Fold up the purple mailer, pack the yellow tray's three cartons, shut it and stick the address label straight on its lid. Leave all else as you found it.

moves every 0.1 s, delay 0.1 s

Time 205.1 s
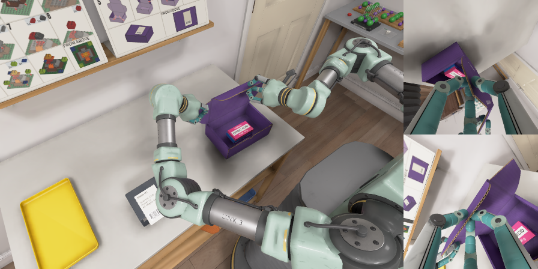C554 R550639407449545573526589463005t500486647i507504646m492504646e631605411 L503659393546577545440490579000t500509646i506496645m495495646e489632300

R534478493485498496500t500486500i514509501m486508501
R545485516476497495500t500492500i512507501
R551492537469494495500
R551500553463492497500m497502500
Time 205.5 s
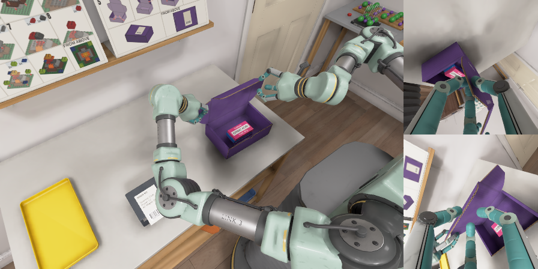C554 R562633406451562560533578446034t500473646i521512646m479512647e652597414 L503659393546577545440489579000t500509646i506495645m495496646e489632300

R545506558462490500500
R532514558462489503500
R520520556464488506500
R510524550468489507500
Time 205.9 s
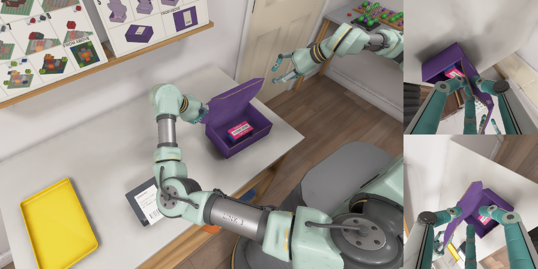C554 R576636423448581526540550423036t500474646i522513646m477513646e675602413 L503659393545577545440489579000t500509646i506495645m495496646e489632299

R505524544473490507500
R503524539476491507500
R502518528483493506500
R502509514490496503500
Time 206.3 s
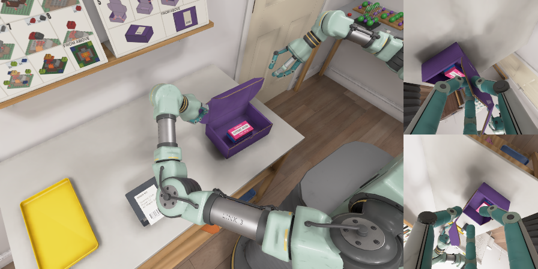C554 R578645439440579488548523415037t500474646i522513646m477513646e675610412 L503659393545577545440490579000t500509646i506495645m495496646e489632300

hold
R500498498500500500500
hold
hold
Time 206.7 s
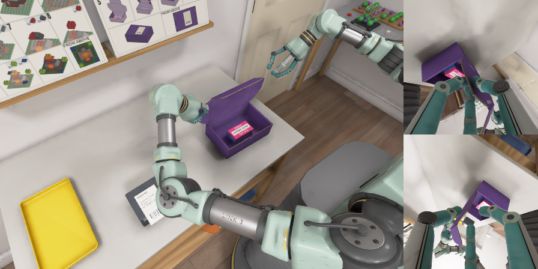C554 R579647442439576479550517415037t500474646i522513646m477513646e671612413 L503659393545577545440490579000t500509646i506495645m495496646e489632299

hold
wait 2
R499499498
hold
hold
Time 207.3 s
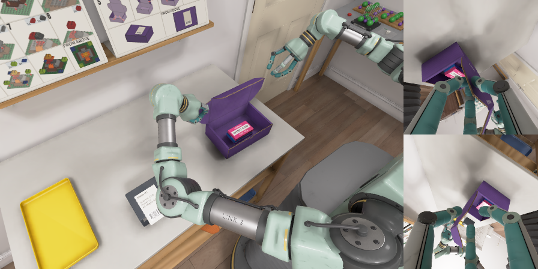C554 R578647442438576479550517415037t500474646i522513646m477513646e671612413 L503659393545577545440490579000t500509646i506495645m495496646e489632299

hold
R491508492500501500500
R483517486499502499500
R477523482
R478522484499502499500
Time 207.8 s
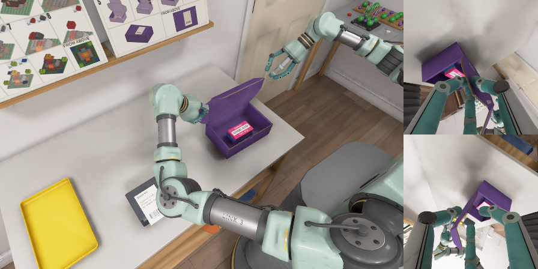C554 R576650440439576480549517415037t500474646i522513646m477513646e670614412 L503659393545577545440489579000t500509646i506495645m495496646e489632299

R480519486499501500500
R485515489
R491509493
hold
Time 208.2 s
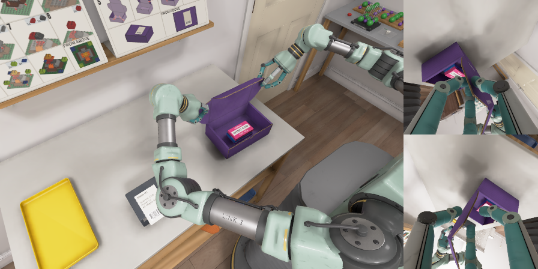C554 R568658435439576479548515414037t500474646i522513646m477513646e666618412 L503659393545577545440490579000t500509646i506495645m495496646e489632300

hold
hold
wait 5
R501498500t500504500i496498500m504498500
R500498500
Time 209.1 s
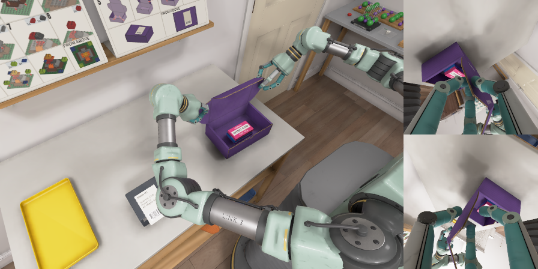C554 R567659435439576479548515414035t500475646i522513647m478513646e665619412 L503659393545577545440490579000t500509646i506495645m495496646e489632299

R500498501t500504500i496498500m504498500
R499498500t500504500i496497500m504498500
R499498501t500504500i496497500m504498500
Rt500504500i496497500m504497500
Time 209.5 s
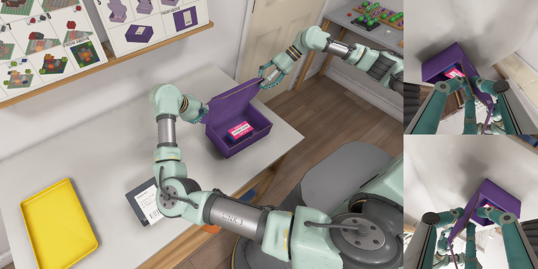C554 R567659436439576479548515414025t500479646i517510647m482511647e665619412 L503659393545577545440490579000t500509646i506495645m495496646e489632299

Rt500504500i495498500m504497500
Rt500504500i495498500m504497500
Rt500504500i495498500m504498500
Rt500504500i495497500m505498500
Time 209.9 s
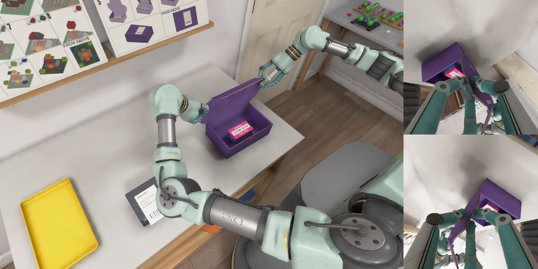C554 R567659436439576479548515414014t500485646i512507647m487507647e664619412 L503659393545577545440490579000t500509646i506495645m495496646e489632299

Rt500504500i495497500m505498500
Rt500504501i495497500m505497500
Rt500499500i495497500m505497500
Rm505497500
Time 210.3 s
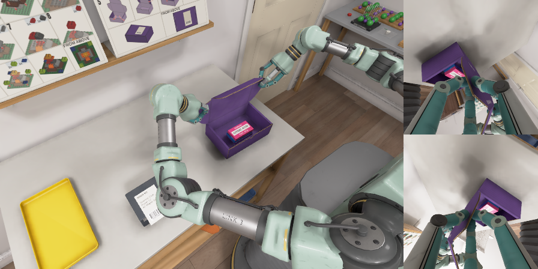C554 R567659436439576479548515414004t500488647i507505648m492505647e664619412 L503659393545577545440490579000t500509646i506495645m495496646e489632299

Rt500505497i495496496m504497497
Rt500513494i487492490m512493491
Rt500519491i480488484m519489485
Rt500519490i479488483m520488484
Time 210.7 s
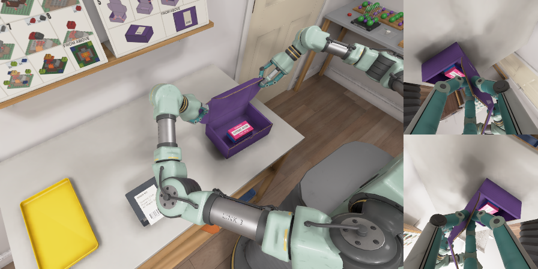C554 R567659436439576479548515414000t500489646i505504646m494504646e664619412 L503659393545577545440490579000t500509646i506495645m495496646e489632299

R501499497500505500500i479487484 L503500497501494500500
R503500493498514500500 L506501494503484501500
R504501488497523500500 L510501491503475500500
R505501484496530500500 L514501489501469498500
